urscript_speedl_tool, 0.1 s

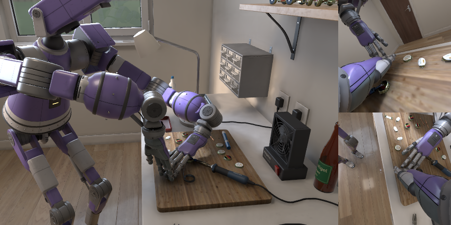R -79 484 639, -39 78 -48, 51 62 59, 32, tips 55 104 74, 27 144 97, -3 159 95, -17 145 98. L 43 568 795, -16 98 -12, 63 20 75, 32, tips 56 -103 75, 27 -144 97, 5 -157 96, -19 -146 96. Camera 1316, 0 40 92, 100 1 0

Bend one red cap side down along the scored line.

speedl(in_tool([0.000, 0.000, 0.000, 0.00, 0.00, 0.00]), a=5) # right
rq_move(176) # right
set_thumb([0.000, 0.000, 0.000]) # right
set_index([0.000, 0.000, 0.000]) # right
set_middle([0.008, -0.008, 0.010]) # right
set_ring([0.000, 0.000, 0.000]) # right
speedl(in_tool([0.000, 0.000, 0.000, 0.00, 0.00, 0.00]), a=5) # left
rq_move(169) # left
set_thumb([0.000, 0.000, 0.000]) # left
set_index([0.000, 0.000, 0.000]) # left
set_middle([0.001, 0.012, 0.004]) # left
set_ring([0.013, 0.001, 0.002]) # left
